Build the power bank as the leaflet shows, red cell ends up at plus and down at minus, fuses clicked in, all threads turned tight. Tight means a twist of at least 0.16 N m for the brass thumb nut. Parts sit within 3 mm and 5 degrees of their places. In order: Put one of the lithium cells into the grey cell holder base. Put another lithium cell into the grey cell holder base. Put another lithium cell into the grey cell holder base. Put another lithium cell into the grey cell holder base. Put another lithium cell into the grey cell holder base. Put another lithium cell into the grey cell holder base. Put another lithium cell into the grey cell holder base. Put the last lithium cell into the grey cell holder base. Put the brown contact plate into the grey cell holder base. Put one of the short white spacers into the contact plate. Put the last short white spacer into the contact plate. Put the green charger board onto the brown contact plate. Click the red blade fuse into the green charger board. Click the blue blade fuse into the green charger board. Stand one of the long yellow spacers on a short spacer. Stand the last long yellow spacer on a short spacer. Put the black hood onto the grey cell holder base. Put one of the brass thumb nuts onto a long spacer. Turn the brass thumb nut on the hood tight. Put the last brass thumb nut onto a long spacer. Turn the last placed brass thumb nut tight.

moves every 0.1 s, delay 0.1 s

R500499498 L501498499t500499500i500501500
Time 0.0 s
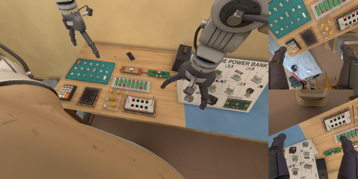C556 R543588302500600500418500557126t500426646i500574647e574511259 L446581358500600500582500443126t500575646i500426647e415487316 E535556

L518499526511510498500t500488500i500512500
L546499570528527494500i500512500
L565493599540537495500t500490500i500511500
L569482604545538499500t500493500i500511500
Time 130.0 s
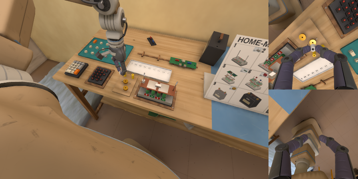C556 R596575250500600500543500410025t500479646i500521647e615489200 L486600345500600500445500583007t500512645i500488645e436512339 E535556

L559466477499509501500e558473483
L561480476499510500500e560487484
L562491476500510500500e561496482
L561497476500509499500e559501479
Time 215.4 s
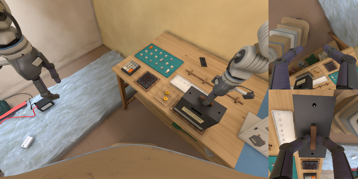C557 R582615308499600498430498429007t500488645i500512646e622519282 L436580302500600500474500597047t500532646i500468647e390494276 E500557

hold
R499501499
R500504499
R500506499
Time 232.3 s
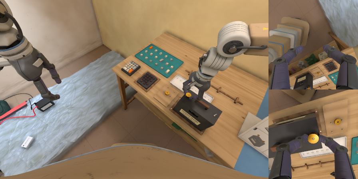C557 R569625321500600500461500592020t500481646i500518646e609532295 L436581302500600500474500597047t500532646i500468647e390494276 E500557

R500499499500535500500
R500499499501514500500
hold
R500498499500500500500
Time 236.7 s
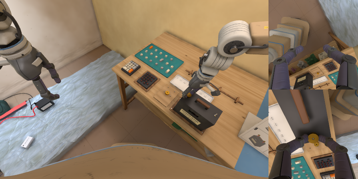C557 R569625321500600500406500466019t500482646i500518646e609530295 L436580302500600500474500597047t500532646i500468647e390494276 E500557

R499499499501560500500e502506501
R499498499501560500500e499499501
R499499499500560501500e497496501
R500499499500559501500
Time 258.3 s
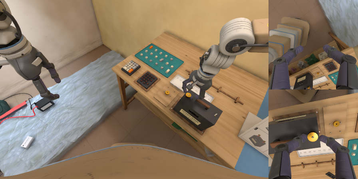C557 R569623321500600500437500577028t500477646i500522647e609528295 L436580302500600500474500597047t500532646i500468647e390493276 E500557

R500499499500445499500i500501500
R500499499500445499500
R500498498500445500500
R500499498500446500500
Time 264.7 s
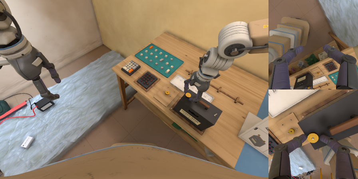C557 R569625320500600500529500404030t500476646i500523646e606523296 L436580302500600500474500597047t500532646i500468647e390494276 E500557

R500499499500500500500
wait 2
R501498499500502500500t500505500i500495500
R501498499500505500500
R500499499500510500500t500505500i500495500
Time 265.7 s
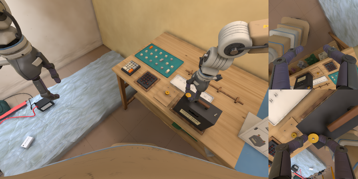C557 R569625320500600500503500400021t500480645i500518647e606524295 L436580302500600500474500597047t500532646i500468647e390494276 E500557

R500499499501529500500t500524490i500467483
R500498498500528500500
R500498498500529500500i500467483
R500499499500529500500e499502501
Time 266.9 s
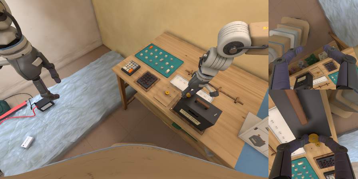C557 R569625320500600500405500468019t500483646i500518646e608530295 L436580302500600500474500597047t500532646i500468647e390494276 E500557

R500499499500514500500
R500498499500496500500
hold
hold
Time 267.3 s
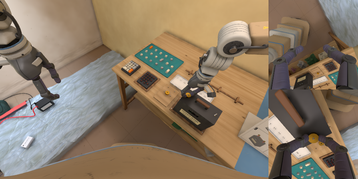C557 R569625321500600500403500476018t500483646i500518646e608530295 L436580302500600500474500597047t500532646i500468647e390494276 E500557

hold
hold
R500499499500507500500
R500499499500513500500
R500498498500516500500
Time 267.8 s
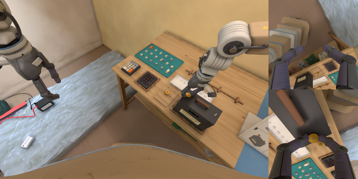C557 R569625321500600500402500479019t500483646i500518646e608530295 L436580302500600500474500597047t500532646i500468647e390494276 E500557

R500498498500516500500
R500499499500516500500
R500499499500516500500
R500498498501516500500
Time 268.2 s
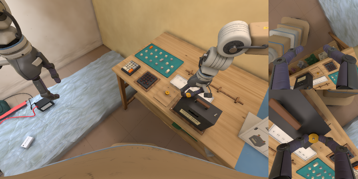C557 R569625320500600499400500502019t500483646i500518646e609531295 L436580302500600500474500597047t500532646i500468647e390494276 E500557

R500498499501516500500
R500499499500516500500
R500499499500516500500
R500498498500510500500
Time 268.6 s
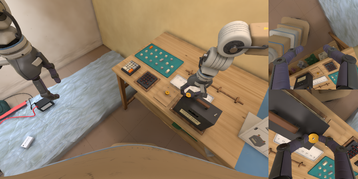C557 R569625320500600500403500524019t500482646i500518646e609532295 L436580302500600500474500597047t500532646i500468647e390494276 E500557

hold
hold
R500498499t500517493i500474488
R500496499t500506498i500491497
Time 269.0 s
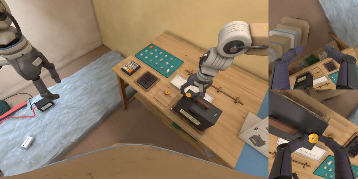C557 R569625320500600500405500532019t500482646i500518646e609532294 L436580302500600500474500597047t500532646i500468647e390494276 E500557

R500490499t500499500i500501500e500491500
R500484499500500500500t500497500i500503500e498483500
R498480501500495500500t500495500i500504500e495482501
R496482504500487500500t500487500i500512500
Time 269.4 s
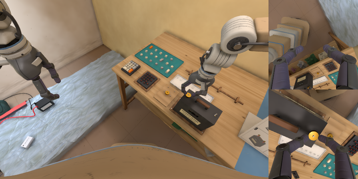C557 R569621320500600500405500531023t500480646i500520646e609529294 L436580302500600500474500597047t500532646i500468647e390494276 E500557

R492489509500475500500
R489495513500465500500
R488499515500458500500
R487500516500455500500
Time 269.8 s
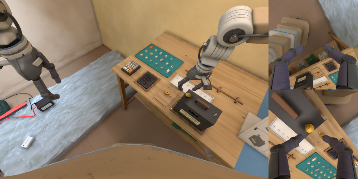C557 R566618325500600500400500492045t500468646i500531646e605525296 L436581302500600500474500597047t500532646i500468647e390494276 E500557

R486506517501453500500
R486514517501453500500
R487526516500453500500
R487535517501453500500
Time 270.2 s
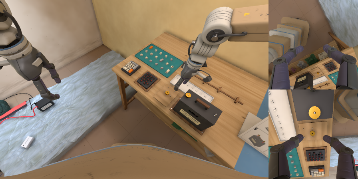C557 R560622333500600499428500431046t500468646i500531646e596525300 L436581302500600500474500597047t500532646i500468647e390494276 E500557

R487540516501454500500
R488542516501456500500e469534508
R490540512501464500500e474536503
R494536508501474500500e479535500
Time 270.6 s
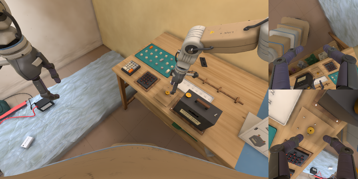C557 R555639340500600499484499401046t500468646i500531646e584535304 L436580302500600500474500597047t500532646i500468647e390493275 E500557

R497526503501486500500
R499517500501495500500
R501506499
R501501499
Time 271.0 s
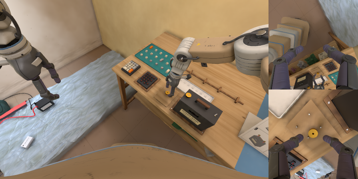C557 R553650342500600499502499400046t500468646i500531646e577546304 L436580302500600500474500597047t500532646i500468647e390494275 E500557

R501499498501500501500
hold
hold
hold
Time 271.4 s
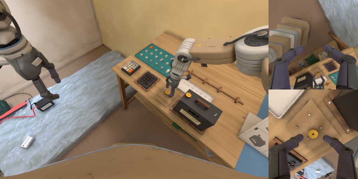C557 R553650342500600500502500400046t500468646i500531646e578546304 L436580302500600500474500597047t500532646i500468647e390494275 E500557

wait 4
R502501499t500505500i500495500
R502504499
R501508498t500505500i500495500
R500510498t500505500i500495500e492515499
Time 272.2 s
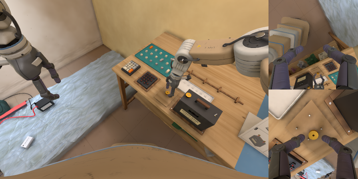C557 R554651342500600500502500400038t500472646i500527646e578547304 L436580302500600500474500597047t500532646i500468647e390494275 E500557

R501509498t500504500i500495500
R501506498t500504500i500495500
R501503499t500504500i500495500
Rt500504500i500495500
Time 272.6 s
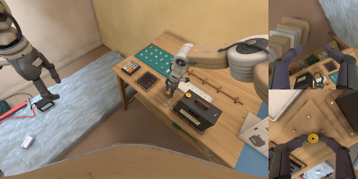C557 R554656342500600500502500400027t500478646i500522646e576552303 L436581302500600500474500597047t500532646i500468647e390494276 E500557

Rt500504500i500495500
Rt500504500i500495500
Rt500502499i500496499
Rt500506497i500489496
R500498498500500500500t500510496i500483493
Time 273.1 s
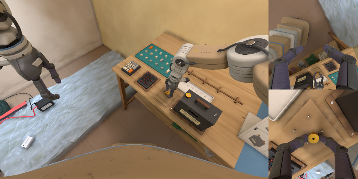C557 R554656342500600500502500400022t500481646i500520647e576552304 L436581302500600500474500597047t500532646i500468647e390494276 E500557

R500491498t500511496i500483493
R501481499t500511496i500483494
R502468499
R502457497500498500500i500484494
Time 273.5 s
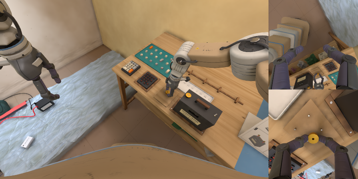C557 R554652342500600500502500400020t500481645i500518646e578549304 L436581302500600500474500597047t500532646i500468647e390494276 E500557

R505450492500491500500
R511449486499483500500
R519450479499471499500
R525450472499461499500
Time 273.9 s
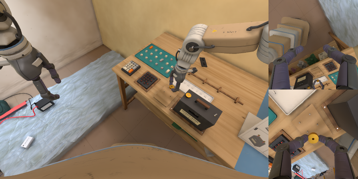C557 R556634339500600501515501401020t500481645i500518646e587535304 L436581302500600500474500597047t500532646i500468647e390494276 E500557

R529453468499455500500
R529458466499453500500
R529471466499453500500
R529486467498454499500
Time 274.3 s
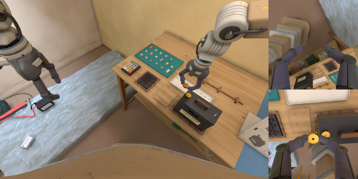C557 R566614328500600501569501427020t500481645i500518646e603519296 L436581302500600500474500597047t500532646i500468647e390494276 E500557

R529495467498453499500
R528497467499453500500e530501477
R528498468499454500500
R529499467499454500500
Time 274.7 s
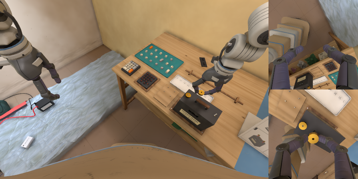C557 R578611314500600500599500487020t500481645i500518646e617515286 L436581302500600500474500597047t500532646i500468647e390494276 E500557

R527499468499454500500
R526499469500456500500
R522499473500462499500
R517500479500471499500
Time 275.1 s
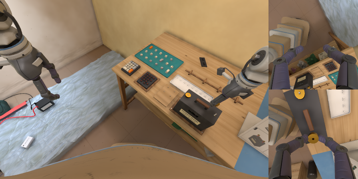C557 R590611301499600500586501550020t500481645i500518646e629517273 L436581302500600500474500597047t500532646i500468647e390494276 E500557

R509503488499483499500
R504505494499492500500e501501498
R500503498
R499500499
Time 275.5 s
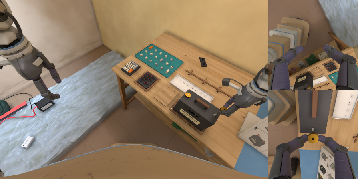C557 R595613296500600500568500573020t500481645i500518646e633519267 L436581302500600500474500597047t500532646i500468647e390494276 E500557

R499499499500500499500
hold
R499498499500500500500
hold
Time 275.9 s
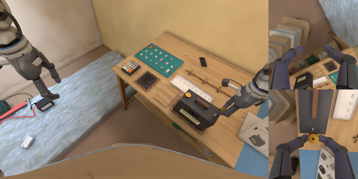C557 R595613296500600500568500573020t500481645i500518646e633519268 L436580302500600500474500597047t500532646i500468647e390494276 E500557

R499501499
R499504500
R499507500499500499500e500508506
R499510499
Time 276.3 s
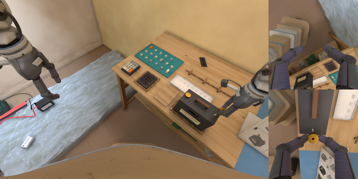C557 R595614296500600499568500573020t500481645i500518646e633519268 L436580302500600500474500597047t500532646i500468647e390494276 E500557

R500511499
R500510499
R500508498
R499506498e499508503
